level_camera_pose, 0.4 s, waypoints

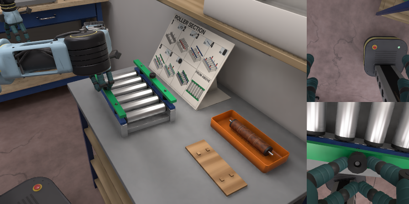R -195 560 862, 0 100 0, 60 0 -80, 19, tips 18 -18 130, 19 17 131, -19 6 127, -19 -5 127. L -612 489 1149, 0 100 0, 71 0 -71, 112, tips 19 66 131, 19 -66 131, -19 -66 131, -19 66 131. Base. Camera 1482, 0 59 81, 100 0 0
R451640465500600500560500420019t500500500i500500500m500500500r500500500 L347622537500600500571500429112t500500500i500500500m500500500r500500500 B500500500

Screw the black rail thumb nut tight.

R453640464500600500590500456029t500494500i500505500m500506501r500494500
